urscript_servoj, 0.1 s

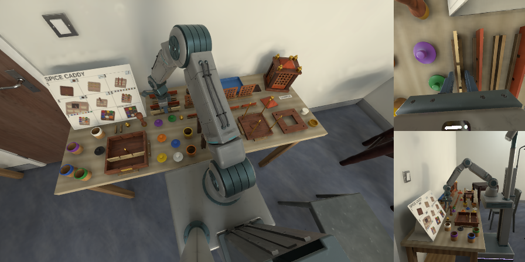R joints -5 49 17 96 -21 37 -54, 580 155 30, 0 0 -100, 100 -6 0, 26. Torso joints 559. Base. Head -17 60. Camera -13 131 733, 48 -14 -87, -29 -96 0
servoj([-0.0812, 0.8588, 0.2920, 1.6820, -0.3688, 0.6534, -0.9356])
rq_move(195)
set_torso([0.559])
set_base([0.000, 0.000, 0.0000])
set_head([-0.2905, 1.0477])

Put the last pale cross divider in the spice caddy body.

servoj([-0.0825, 0.8629, 0.2906, 1.6818, -0.3701, 0.6500, -0.9342])
rq_move(255)
